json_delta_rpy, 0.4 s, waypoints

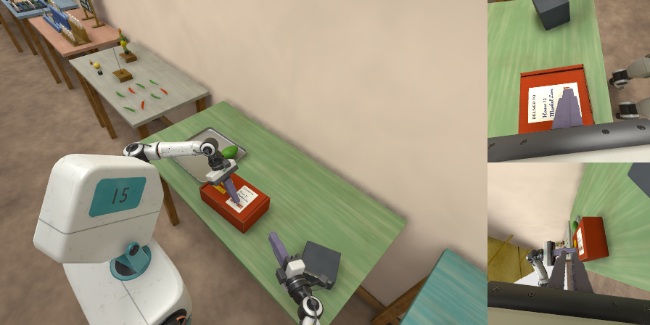R 471 -150 184, 41 90 -14, -19 -7 -98, 12. L 515 92 124, 4 -53 -85, -100 -8 0, 0. Base. Camera 78 -410 1046, 48 50 -72, 72 -69 0

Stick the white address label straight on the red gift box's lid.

{"right": {"position": {"x": 0.2, "y": 0.3, "z": -0.5}, "grip": 0.36}, "left": {"position": {"x": -18.7, "y": 50.2, "z": 33.6}, "rotation": {"roll": 0.1, "pitch": 0.0, "yaw": 0.0}, "grip": 0.31}, "base": {"forward": 0.1, "left": -0.1, "turn_left": 0.0}}
